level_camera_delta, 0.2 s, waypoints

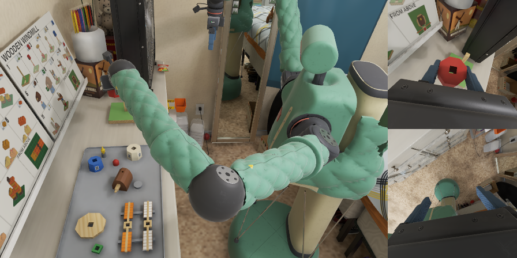R 105 476 1270, 0 100 0, 15 0 99, 110. L -275 546 955, -34 62 70, 90 0 44, 56. Base. Camera 1714, 3 61 79, 100 -5 0

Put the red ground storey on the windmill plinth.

R500500500500500500500 L504484546501519501492 B500500500
